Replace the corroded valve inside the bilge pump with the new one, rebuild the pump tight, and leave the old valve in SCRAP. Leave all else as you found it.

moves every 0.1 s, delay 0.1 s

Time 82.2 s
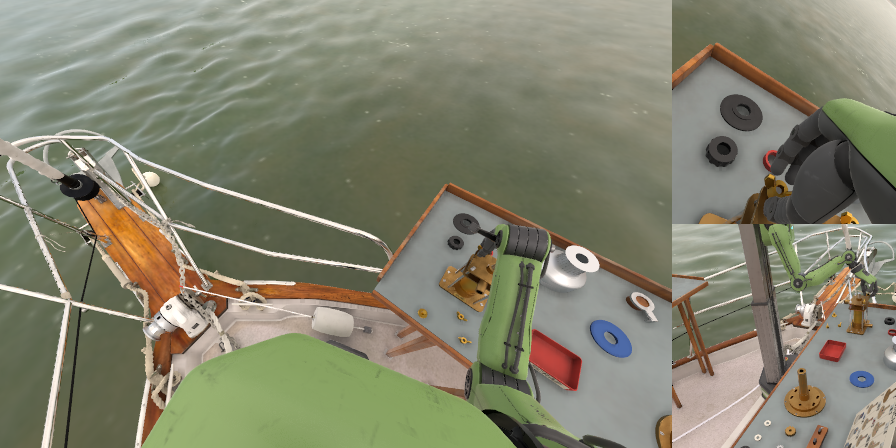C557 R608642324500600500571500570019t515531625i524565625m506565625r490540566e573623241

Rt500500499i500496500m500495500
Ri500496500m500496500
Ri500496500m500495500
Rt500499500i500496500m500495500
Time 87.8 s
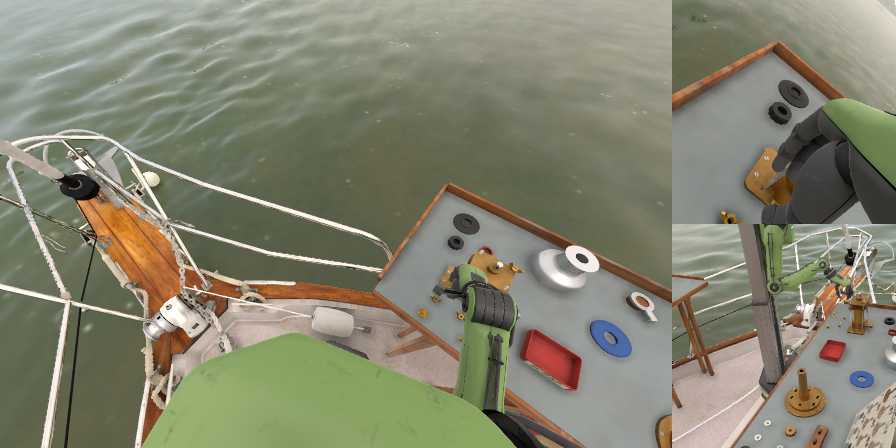C557 R583653300502600502554498584031t515524625i524570625m506570625r490541566e556629210

R534457505501516498500
R539463508501517498500
R543471511500517498500
R545481513500517499500
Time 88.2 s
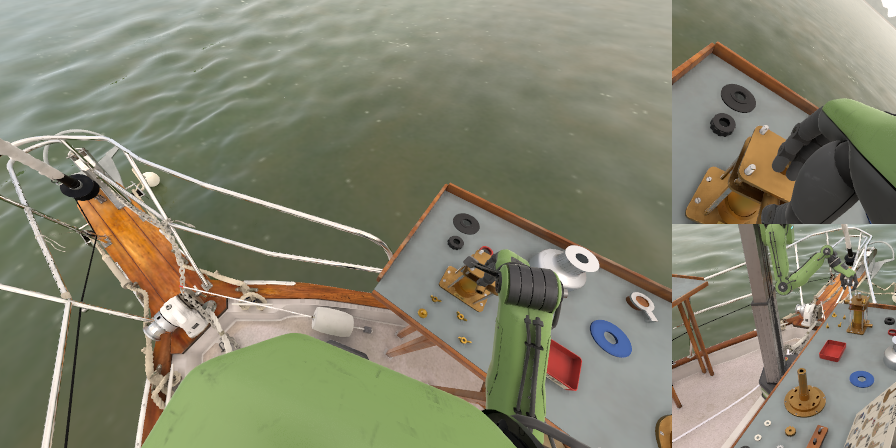C557 R597634302504600503571495570031t515524625i524570625m506570625r490540566e572626220

R548493514499517500500
R549503514499517501500
R541510511499515502500
R530515508500511503500
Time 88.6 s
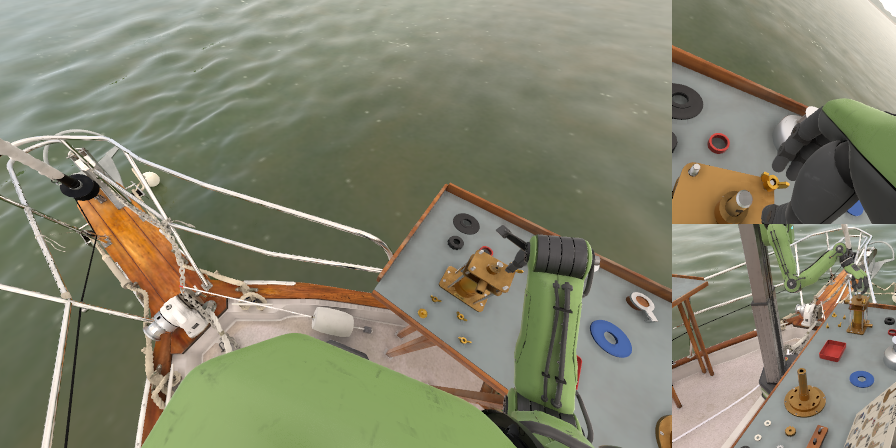C557 R617630308504600501587496550031t515524625i524570625m506570625r490540566e584620231

R517520504500507502500
R507522501500503502500
R502520499500500501500
R501515500500498500500
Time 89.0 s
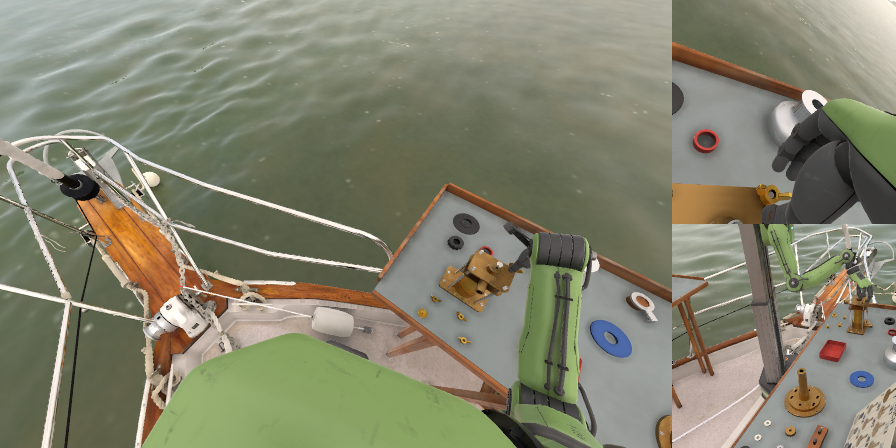C557 R625639310500600500592500540031t515524625i524570625m506570625r490540566e586618233

R500509500
hold
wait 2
Rt500506500i500495500m500496500
hold
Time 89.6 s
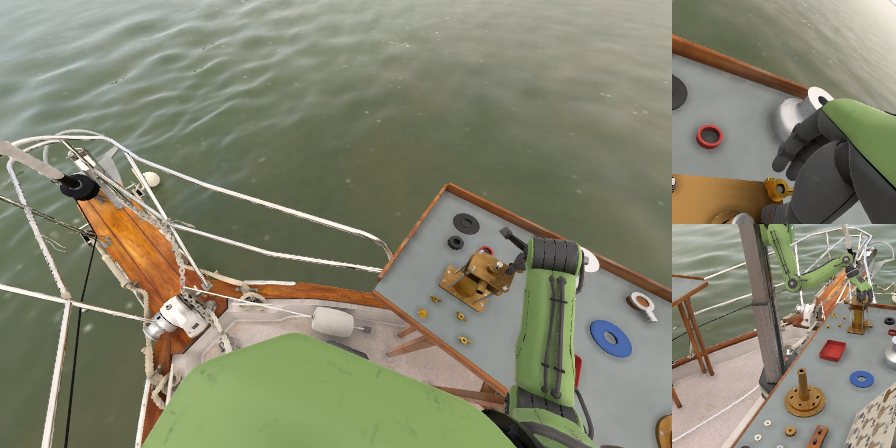C557 R625643310500600500591500541031t515524625i524570625m506570625r490540566e585619232

Ri500495500m500496500
Rt500505500i500495500m500496500
Rt500504500i500495500m500496500
Rt500504500i500495500m500496500
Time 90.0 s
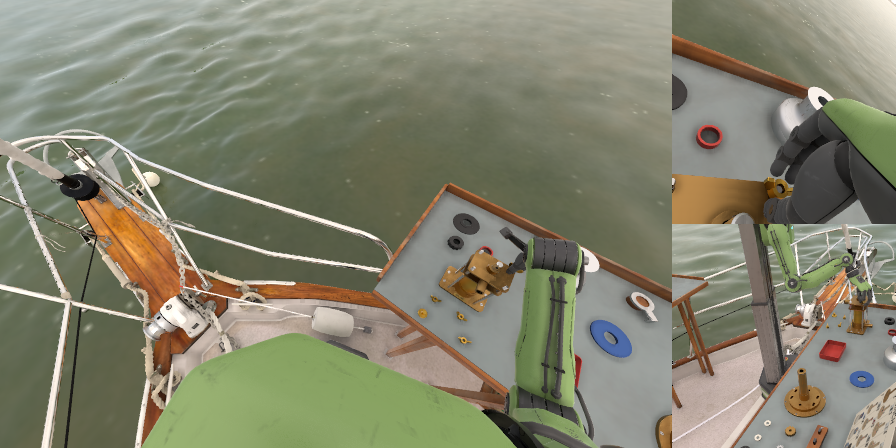C557 R625643310500600500591500541020t515530625i524564625m506565625r490540566e585619232

Rt500505500i500494500m500496500
Rt500500499i500495500m500496501
Ri500494500m500496501
Rt500499499i500499499m500495500
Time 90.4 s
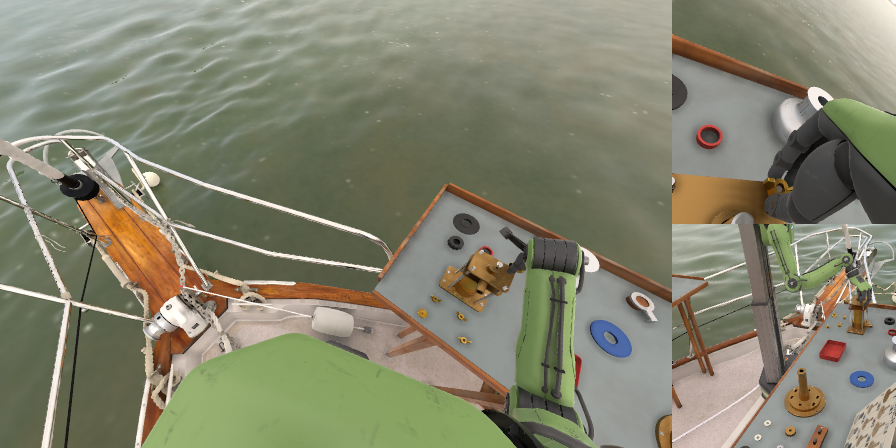C557 R625643310500600500591500541012t515533625i524558626m506561625r490540566e585619232

Rm500494499
Rm500496499
Rt500504499i499495499m500499499r500500499
Rt500506498i499494499m500498498r500500497
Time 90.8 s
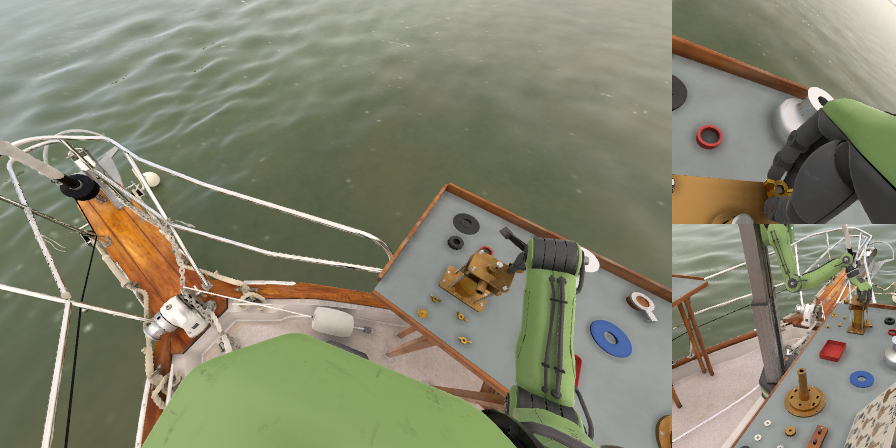C557 R625643310500600500591500541011t515531624i524557625m506556626r490540566e585619232

R499496500t500506499m500498499
R499490500500501500500t500506499m500497499r500500497
R500485498501503499500t500506499r500500497
R501483495501504499500t501507498r500500497
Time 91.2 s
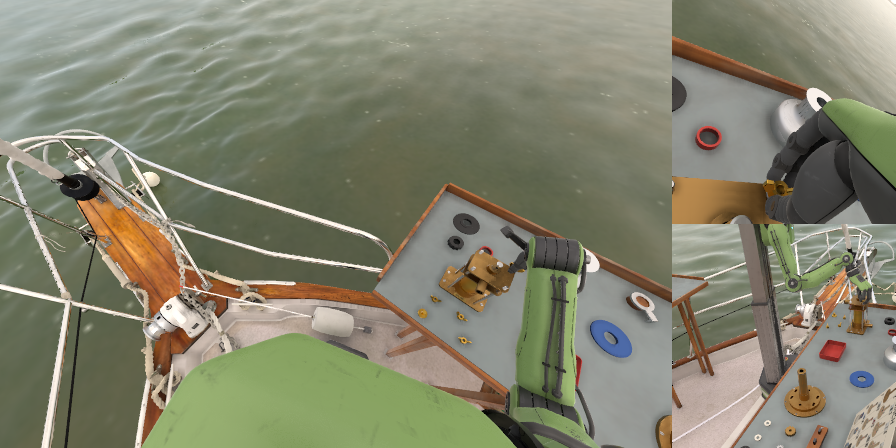C557 R625641310500600500591500541009t515532624i524555625m507557626r490540563e586619232

R504489489500505499500r500500497
R507500482499505498500
R508515474499505498500r500501498
R506527469499504498500
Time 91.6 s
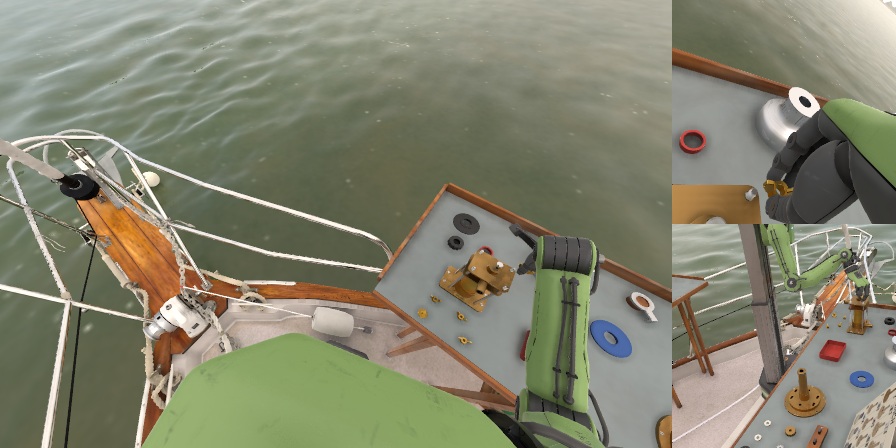C557 R627637305502600500594498534009t515532624i524555625m507557626r490540560e589617229

R503537467
R499544470499499500500r500501499
R494548475500496501500
R491549480500493502500
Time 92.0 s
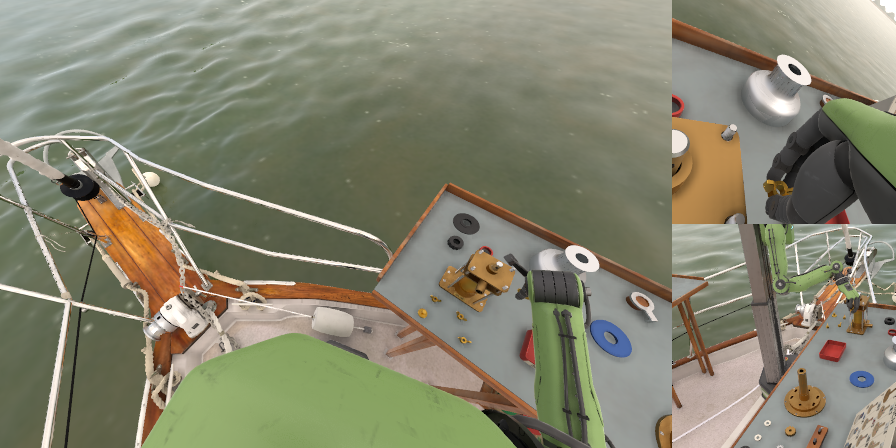C557 R629652293504600498595497531009t515532624i524555625m507557626r490541558e588617213

R489550484500492502500
R489549487501491502500
R491544490501490502500t501508498i499495498m499496498r500501499
R495535494501492501500t501509498i499494498
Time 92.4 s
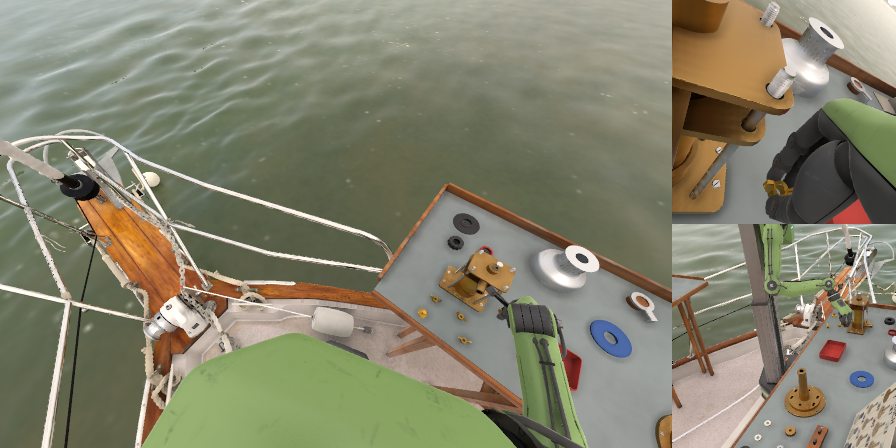C557 R624673285501600499591500542009t515532624i524555625m507557626r490542558e581619203

R498525498501494500500r500501498
R499517500500496500500m500496498
R499510500500497500500t501509497
R500503500500499500500
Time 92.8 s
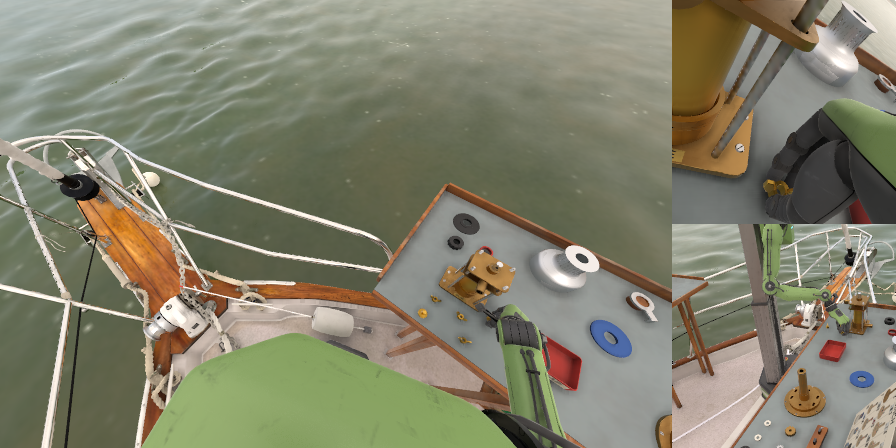C557 R623685283500600500586500551008t515532624i524554625m506556625r490543556e578621202

hold
hold
hold
Rt501505499i499498499m500498499
